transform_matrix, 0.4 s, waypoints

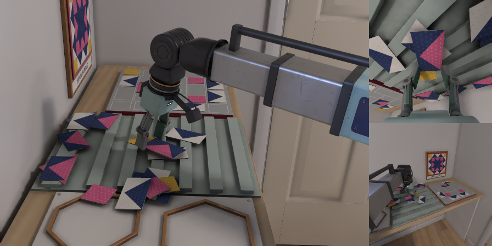R 757 96 40, 25 2 -97, -5 100 1, 50. Base. Camera 141 730 510, 57 -70 -44, -76 -65 4
matrix: -0.967 -0.050 0.251 0.757 -0.046 0.999 0.020 0.096 -0.251 0.008 -0.968 0.040; gripper: 0.050
base: 0.000 0.000 0.000

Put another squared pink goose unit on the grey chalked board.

matrix: -0.891 -0.390 0.232 0.859 -0.376 0.921 0.106 -0.025 -0.255 0.007 -0.967 0.067; gripper: 0.046
